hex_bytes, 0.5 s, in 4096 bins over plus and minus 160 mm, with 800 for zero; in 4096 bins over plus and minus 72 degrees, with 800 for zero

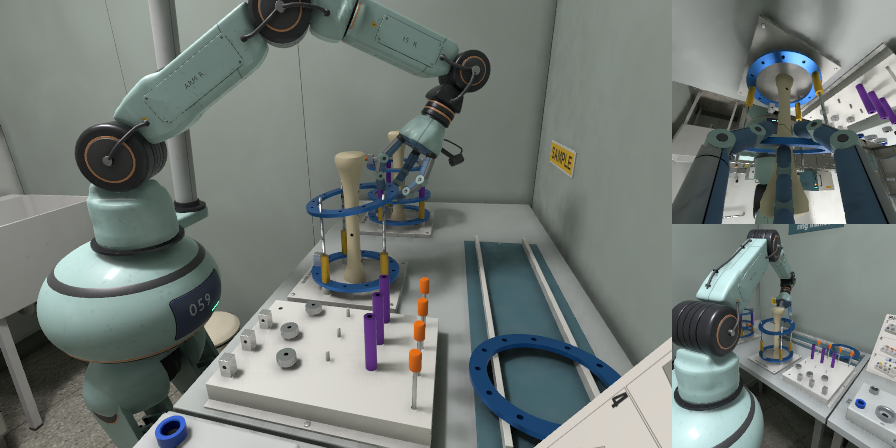R 101 179 714, -56 82 -12, -22 -29 -93, 27, tips 0 -22 147, 18 11 147, -18 11 147. Base. Camera 349, -2 33 94, 100 6 0

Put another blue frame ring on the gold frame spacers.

9B76FCAD38017F8808D1B800800800800800800800800800800800800
